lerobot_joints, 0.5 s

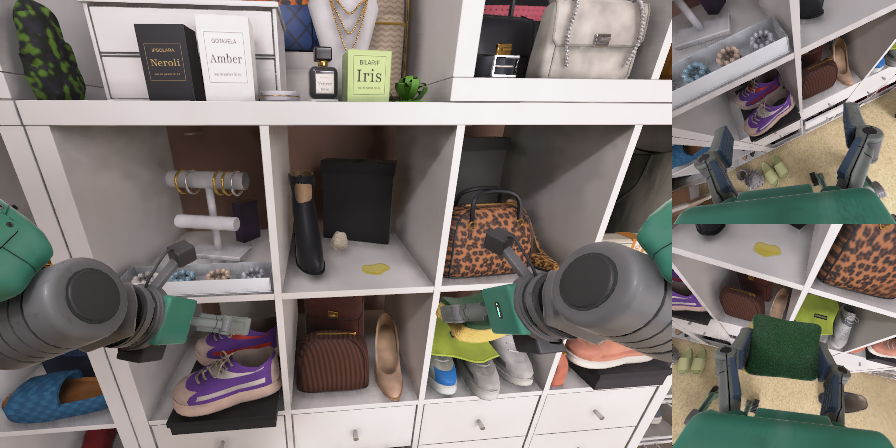R joints 163 5 17 136 24 24 153, 493 -192 311, 76 13 -64, 17 -99 1, 71. L joints 161 9 14 139 19 28 153, 485 215 290, 75 -13 -65, -17 -98 0, 116. Torso joints 395. Base. Head 2 20. Camera 135 3 580, 94 3 -35, 3 -100 0
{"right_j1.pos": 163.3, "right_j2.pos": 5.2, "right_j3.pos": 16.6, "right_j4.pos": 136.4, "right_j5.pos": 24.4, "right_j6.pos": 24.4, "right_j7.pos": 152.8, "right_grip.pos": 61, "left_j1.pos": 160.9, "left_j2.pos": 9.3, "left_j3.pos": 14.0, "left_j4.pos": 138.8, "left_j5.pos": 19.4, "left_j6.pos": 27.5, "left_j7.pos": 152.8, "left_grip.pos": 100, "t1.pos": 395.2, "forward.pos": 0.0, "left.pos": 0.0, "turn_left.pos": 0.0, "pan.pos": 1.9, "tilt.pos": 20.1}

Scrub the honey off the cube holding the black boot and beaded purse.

{"right_j1.pos": 151.3, "right_j2.pos": 6.5, "right_j3.pos": 26.4, "right_j4.pos": 126.4, "right_j5.pos": 30.5, "right_j6.pos": 36.2, "right_j7.pos": 144.0, "right_grip.pos": 60, "left_j1.pos": 160.9, "left_j2.pos": 9.5, "left_j3.pos": 14.0, "left_j4.pos": 138.9, "left_j5.pos": 19.3, "left_j6.pos": 27.6, "left_j7.pos": 152.8, "left_grip.pos": 100, "t1.pos": 395.8, "forward.pos": 0.2, "left.pos": 0.0, "turn_left.pos": 0.0, "pan.pos": 1.8, "tilt.pos": 20.1}
